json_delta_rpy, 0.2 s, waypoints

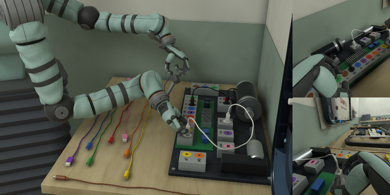R 457 -424 895, 64 -42 -65, -53 -85 4, 9, tips 16 24 91, 15 53 93, 5 38 53. L 536 -155 965, -28 -32 -91, -81 59 4, 11, tips 14 -22 91, 14 -56 92, 6 -36 62. Base. Camera -57 -1404 1484, 33 86 -40, 93 -36 1

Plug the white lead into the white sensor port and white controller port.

{"right": {"position": {"x": -0.1, "y": -0.1, "z": 3.7}, "rotation": {"roll": 4.6, "pitch": 6.3, "yaw": 0.3}, "grip": 0.15, "thumb": {"thumb_x": -1.0, "thumb_y": -1.0, "thumb_z": 0.0}, "index": {"index_x": -1.0, "index_y": 3.0, "index_z": -1.0}, "middle": {"middle_x": 0.0, "middle_y": 0.0, "middle_z": 5.0}}, "left": {"position": {"x": 0.3, "y": 0.1, "z": -0.4}, "thumb": {"thumb_x": 0.2, "thumb_y": 0.6, "thumb_z": -0.2}, "index": {"index_x": -0.2, "index_y": -0.8, "index_z": 0.1}, "middle": {"middle_x": 0.0, "middle_y": 0.0, "middle_z": 0.1}}}
